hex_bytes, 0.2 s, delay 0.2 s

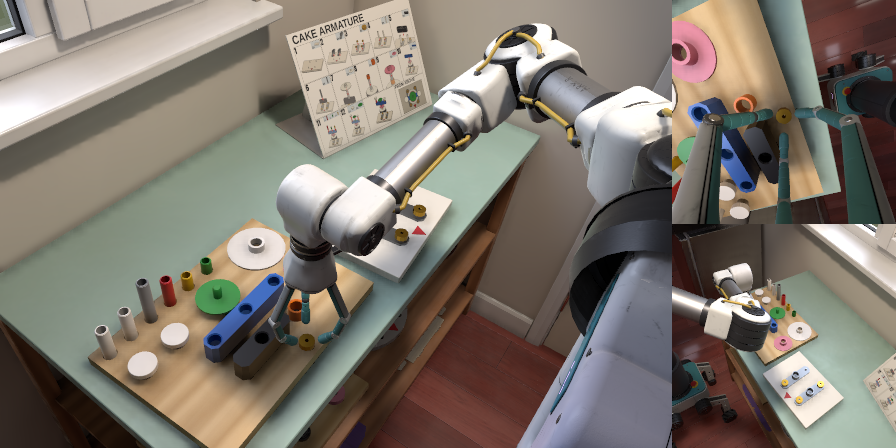R 3 767 549, 0 100 0, 12 0 -99, 39, tips 0 -26 199, 23 13 200, -22 13 199. Base. Camera 830, 5 69 73, 100 -7 0

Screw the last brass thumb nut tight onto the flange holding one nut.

7FF7FE88A800800800C66800800800800800800800800800800800800
